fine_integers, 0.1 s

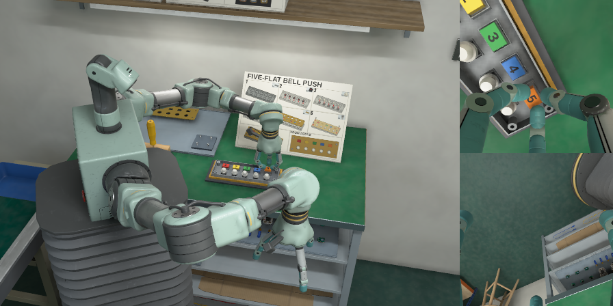R 383 -438 276, 0 0 -100, 0 100 0, 142, tips 0 -82 147, 71 41 147, -71 41 147. L 578 198 52, 5 10 -99, 45 88 11, 16, tips 0 14 145, 16 -7 147, -15 -7 147. Base. Camera -16 -1226 1254, 24 76 -60, 95 -30 0
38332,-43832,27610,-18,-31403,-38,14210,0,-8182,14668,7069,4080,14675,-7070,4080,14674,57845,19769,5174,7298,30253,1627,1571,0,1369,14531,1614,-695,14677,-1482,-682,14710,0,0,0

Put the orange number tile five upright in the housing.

38337,-43816,27595,-17,-31414,-22,14210,0,-8180,14669,7068,4079,14675,-7068,4079,14675,57905,19753,4475,7169,30278,1656,78,0,1331,14555,1145,-627,14559,-901,-582,14500,5,-6,-6
